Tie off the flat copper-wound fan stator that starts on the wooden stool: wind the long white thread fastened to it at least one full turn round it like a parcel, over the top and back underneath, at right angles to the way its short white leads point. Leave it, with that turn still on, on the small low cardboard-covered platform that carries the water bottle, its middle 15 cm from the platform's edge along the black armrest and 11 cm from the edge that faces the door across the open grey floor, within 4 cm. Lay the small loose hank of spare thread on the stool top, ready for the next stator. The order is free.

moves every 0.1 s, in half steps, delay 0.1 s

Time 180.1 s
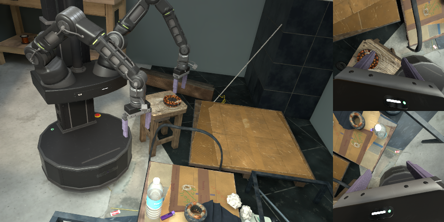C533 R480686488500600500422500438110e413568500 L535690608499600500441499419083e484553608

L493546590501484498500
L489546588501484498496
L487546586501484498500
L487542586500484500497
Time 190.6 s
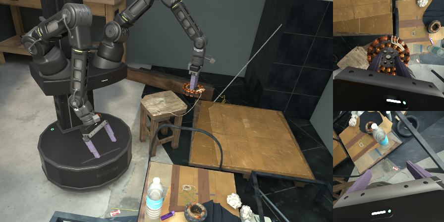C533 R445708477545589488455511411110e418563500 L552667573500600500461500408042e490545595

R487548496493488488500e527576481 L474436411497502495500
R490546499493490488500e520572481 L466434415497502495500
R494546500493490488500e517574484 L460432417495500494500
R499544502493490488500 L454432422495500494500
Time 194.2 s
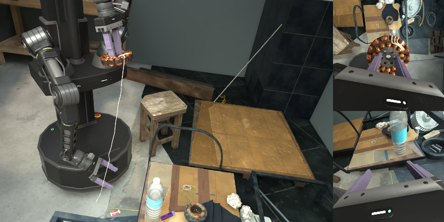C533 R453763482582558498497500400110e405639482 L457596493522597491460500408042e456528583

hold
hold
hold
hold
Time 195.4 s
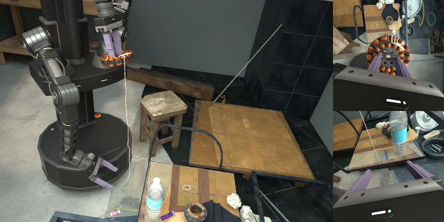C533 R453763482582558498497500400110e405639482 L457596493522597491460500408042e456528583

hold
hold
hold
hold
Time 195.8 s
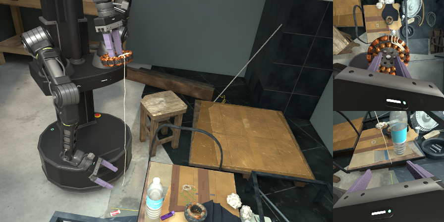C533 R453763482582558498497500400110e405639482 L457596493522597491460500408042e456528583

hold
hold
hold
hold
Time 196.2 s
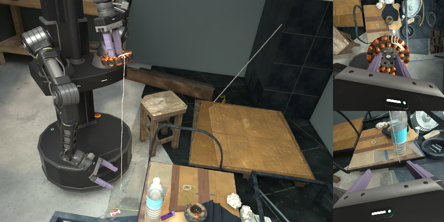C533 R453763482582558498497500400110e405639482 L457596493522597491460500408042e456528583

hold
hold
hold
hold
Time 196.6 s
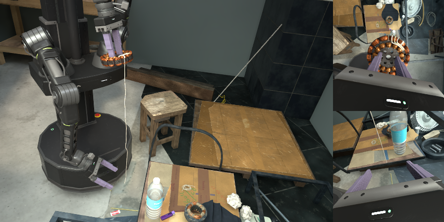C533 R453763482582558498497500400110e405639482 L457596493522597491460500408042e456528583

hold
hold
hold
hold
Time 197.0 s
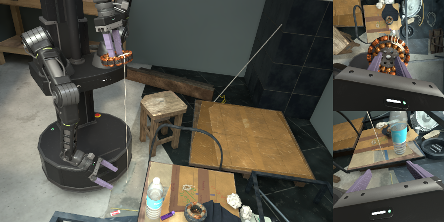C533 R453763482582558498497500400110e405639482 L457596493522597491460500408042e456528583

hold
hold
hold
hold
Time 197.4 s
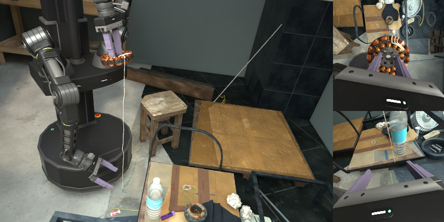C533 R453763482582558498497500400110e405639482 L457596493522597491460500408042e456528583

hold
hold
hold
hold
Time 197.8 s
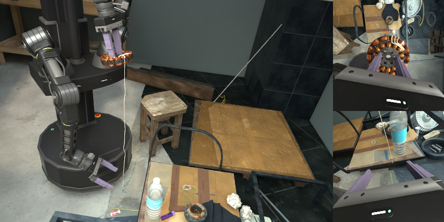C533 R453763482582558498497500400110e405639482 L457596493522597491460500408042e456528583

hold
hold
hold
R515500500498500499494e492500493
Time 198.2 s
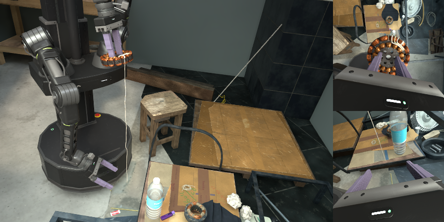C533 R453763482582558498497500400110e405639482 L457596493522597491460500408042e456528583

R532504499498500499485e486504492
R544506498
R550508500500500500475
R556508500
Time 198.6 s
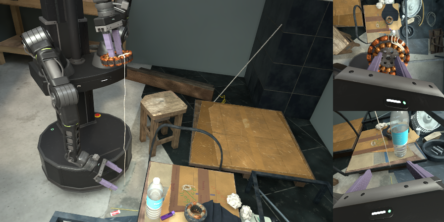C533 R460764481582557498497500400108e404640482 L457596493522597491460500408042e456528583

R554508499500500500476
R544506500
R534502499
R516500501
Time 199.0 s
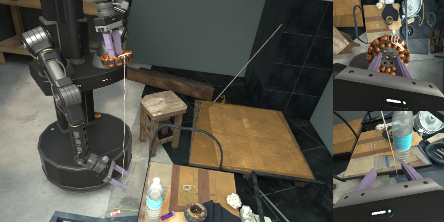C533 R471766481582557498497500400080e406643486 L457596493522597491460500408042e456528583

R504500499
hold
R500498500500500500460
R499498502500500500460
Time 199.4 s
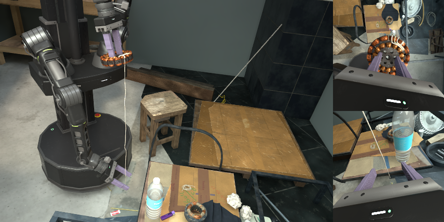C533 R473766481582557498497500400080e407644487 L457596493522597491460500408042e456528583

R500498500500500500460
hold
R500498500500500500460
R499498502500500500460
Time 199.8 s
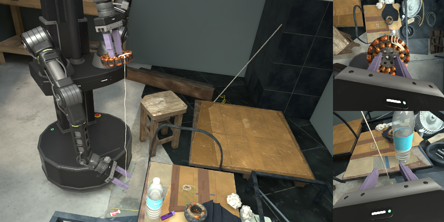C533 R473766481582557498497500400061e407643486 L457596493522597491460500408042e456528583

R499498502500500500460
R500498500500500500460
R500498500500500500461
hold
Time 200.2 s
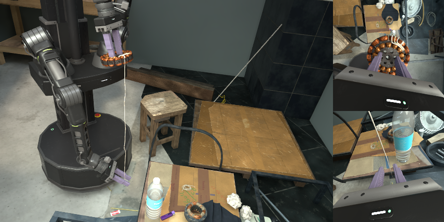C533 R473766481582557498497500400025e407643486 L457596493522597491460500408042e456528583

hold
hold
hold
hold
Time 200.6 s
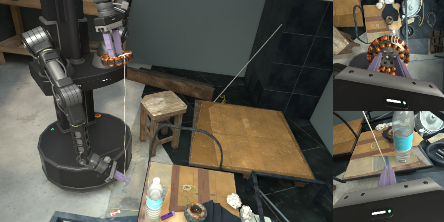C533 R473766481582557498497500400000e407643486 L457596493522597491460500408042e456528583

hold
hold
hold
hold
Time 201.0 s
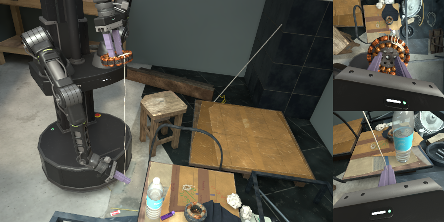C533 R473766481582557498497500400000e407643486 L457596493522597491460500408042e456528583

hold
hold
hold
hold
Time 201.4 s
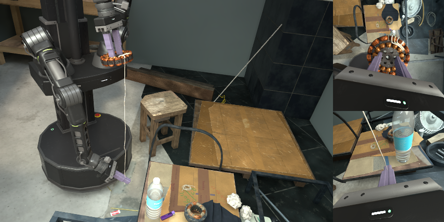C533 R473766481582557498497500400000e407643486 L457596493522597491460500408042e456528583

hold
hold
hold
hold
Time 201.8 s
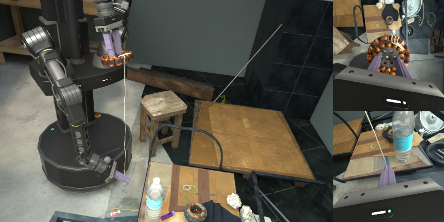C533 R473766481582557498497500400000e407643486 L457596493522597491460500408042e456528583

hold
hold
hold
hold
hold
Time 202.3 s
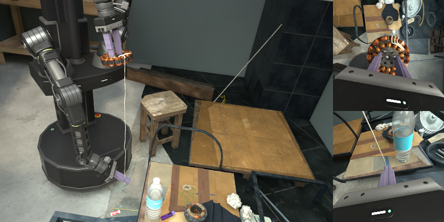C533 R473766481582557498497500400000e407643486 L457596493522597491460500408042e456528583

hold
hold
hold
hold
hold
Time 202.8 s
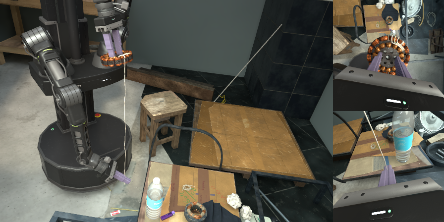C533 R473766481582557498497500400000e407643486 L457596493522597491460500408042e456528583

hold
hold
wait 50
R483480480 L509502511501500502500
R465462456 L521514521503500505500
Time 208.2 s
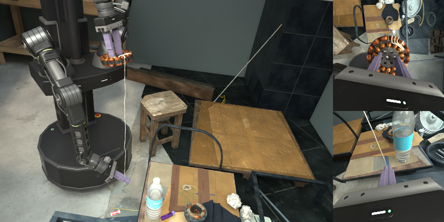C533 R473766481582557498497500400000e407643486 L457596493522597491460500408042e456528583

R452458436 L531524528502498507500
R445462425 L534526533502498507500
R442458420500500500500 L535530535504498507500
R444452421499500502500 L536530533504498507500
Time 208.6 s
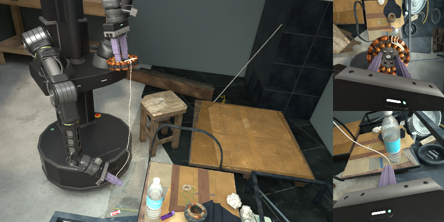C533 R463758468582557498497500400000e404635478 L463603498517598493461500408042e459528587

R448448420 L536530533504498507500
R452446421 L535530535504496509500
R456442423500500500500e486456477 L537532536502496507500
R458438421499500502500 L537534536502496507500
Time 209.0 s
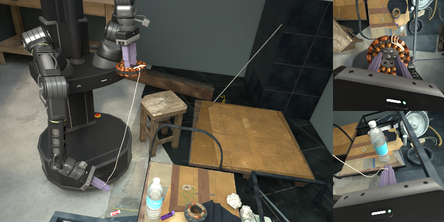C533 R451747450581558498497500400000e399625470 L471612505510599496462500407042e462528591

R464432423 L537534536504496507500
R468428426 L538534534503496505500
R475424430501500502500 L540534535503496505500
R480418432 L539534537503496505500
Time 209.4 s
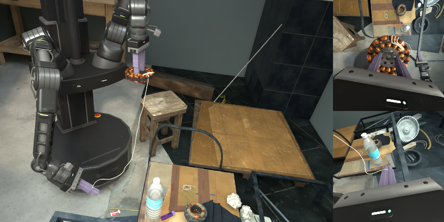C533 R443732433581559497497500400000e395614465 L480622513504600498465500406042e464529594

R488412436 L538534534501496504500
R494408442 L536534533501496502500
R502404451499500502500 L536534533501496502500
R509402457e511436512 L537532532
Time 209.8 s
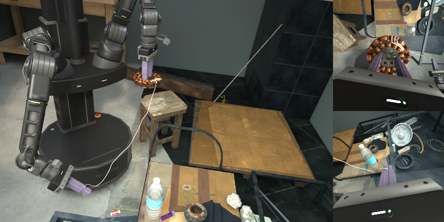C533 R440714418580560498497500400000e393600464 L488632520501600500468500405042e466530595

R515398463499500502500 L535532531502496501500
R519398470 L535532529
R528398477499498502500 L535532531500496500500
R532398484 L534536533500496500500
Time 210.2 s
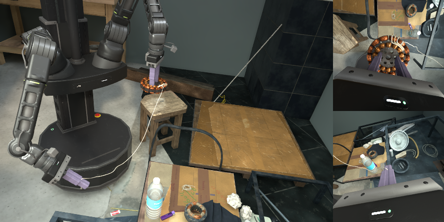C533 R442692410578562497497500400000e395585467 L497641526500600500470500405042e468531594

R538396490 L534538533500496500500
R541398495501500502500 L536538533501496498500
R545400503 L536540533501496498500
R546402507499498502500e515450540 L536542533500496500500
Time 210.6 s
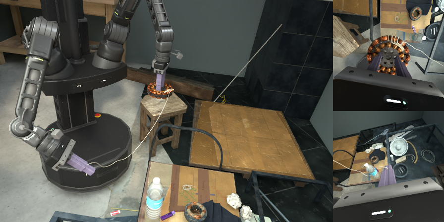C533 R451669407577563498497500400000e397571473 L505652533500600500473500404042e471532592

R548404514499498502500e517454542 L536540533500496500500
R549404518499498502500 L535540535500494500500
R548406520499498502500 L534540533
R549406525501500502500 L534540533500496500500
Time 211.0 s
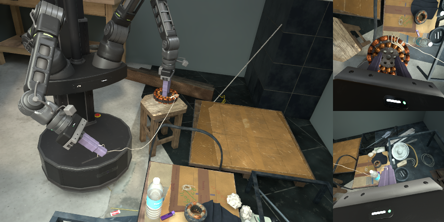C533 R461648409576565498498500400000e400560483 L513663541500600500476500403042e476535588

R550408529501500502500 L534538533501494498500
R547408532499498502500 L532536532501494498500
R543408538499498502500 L531534530500494500500
R540408543501498504500 L531534530500492500500
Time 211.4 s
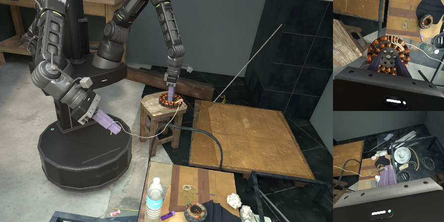C533 R472627415575567499498500400000e401551492 L521674548500600500480500402042e483540584

R534408547 L527530529500492500500
R527410552499498502500 L526524526500492500500
R512410558499498502500 L521516521501490498500
R499414560501496504500 L519508512501488498500
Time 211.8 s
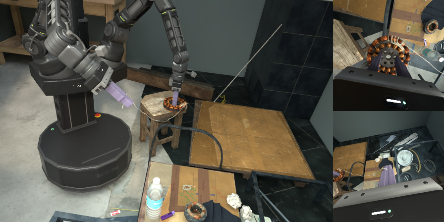C533 R480607426573569499499500400000e399543503 L527683554499600500486500401042e489545582

R485434558e480470546 L526500497500480500500
R477462550501496504500 L539494482500472500500
R475502530 L546492465501468498500
R474534511499496502500 L549492454499466498500
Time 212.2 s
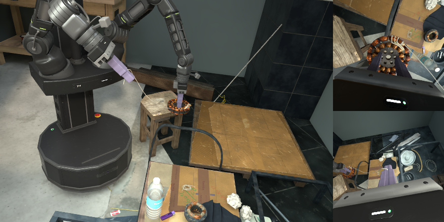C533 R478593438571571501501500400000e394535514 L534686554499600500501500400042e492549580

R470550502499496502500 L546492451499464498500
R466550503501496502500 L538492455501464498500
R469540507502496501500 L530492461500464500500
R476528512500496500500 L527492466498464499500
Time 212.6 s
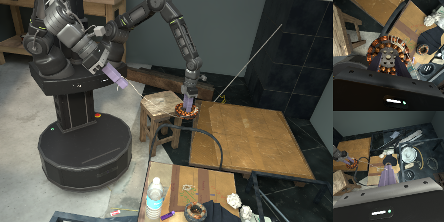C533 R472602439570572503504500400000e392535513 L544686543499600501529501404042e495555572

R487516517500496500500 L523494471499466498500
R492506521500496500500 L521494473499466498500
R493502525499496502500 L520492475501464498500
R494498527499496502500 L519492477501464498500
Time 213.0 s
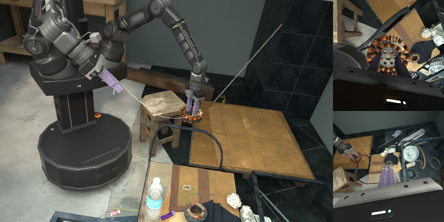C533 R469607443570572505507500400000e390533514 L550687536499600500555500416042e496560566

R492498529500496500500 L516492475498464499500
R487498530501496498500 L514490479500464500500
R482500532500496500500 L512488481501466498500
R481502530500496500500 L509490478499466498500
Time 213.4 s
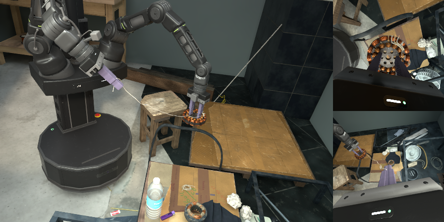C533 R468607449569572507510500400000e386531517 L554687531499600500576501436042e497564561

R481502528501496498500 L504492478501464498500
R481500528501496498500 L504490478500464500500
R483498530 L502490478500466500500
R486496533500496500500 L504490480501466498500
